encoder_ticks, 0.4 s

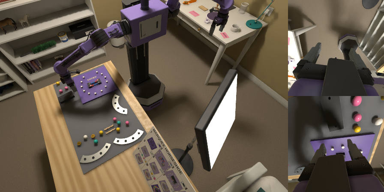R joints 124 35 -75 90 76 -69 -4, 168 -718 101, -1 1 -100, -100 -2 1, 72. L joints 160 -16 -37 105 50 -82 -19, 439 391 307, 0 0 -100, 0 -100 0, 94. Torso joints 738. Base. Camera 1102 -620 1060, -49 27 -83, 52 86 -3
3460,2452,1191,3067,2911,1261,2007,72,3864,1869,1630,3245,2613,1118,1835,94,738,0,0,2048

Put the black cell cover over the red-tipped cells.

3377,2655,1259,2749,2877,1203,2105,72,3863,1870,1630,3244,2612,1119,1834,94,737,0,0,2048
